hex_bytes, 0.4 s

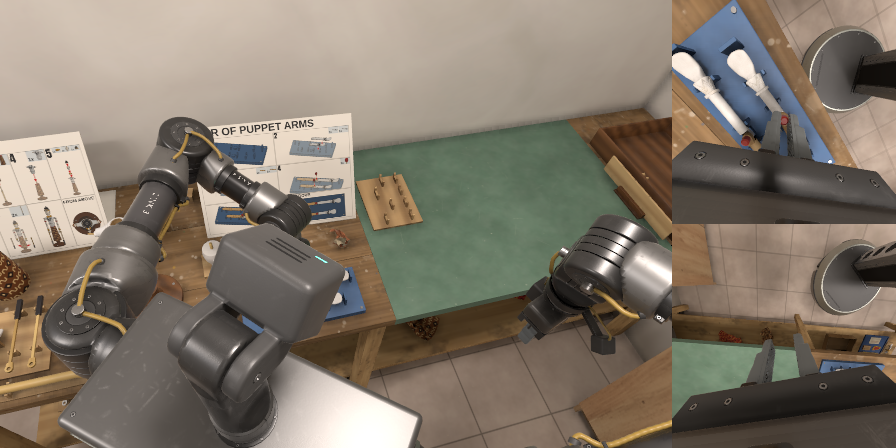R 382 735 334, 0 100 0, -84 0 -54, 28. L -35 985 504, 13 99 -7, -52 0 -86, 11. Base. Camera 1047, 4 80 60, 100 -5 0

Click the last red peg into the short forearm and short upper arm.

800800800800800800BFB7DD7DB7FB800800800FFF800800800
